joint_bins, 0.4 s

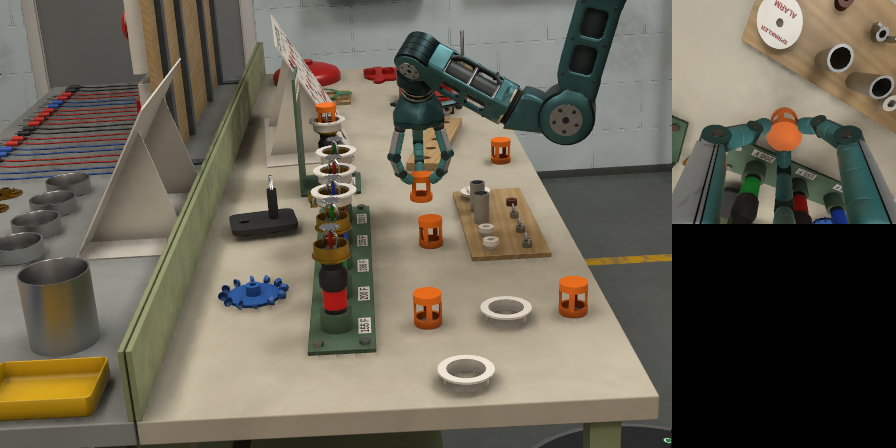R joints 9 7 113 -40 -104 -119, 401 -120 84, 0 0 -100, -8 100 0, 33, tips 0 -25 152, 22 13 152, -21 12 152. Torso joints 696. Base. Camera 346 1665 668, 11 -93 -35, -99 -9 -7

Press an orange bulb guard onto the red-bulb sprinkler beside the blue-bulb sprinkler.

107 155 141 135 113 79 32 128 128 128 128 128 128 128 128 128 128 128 128 128
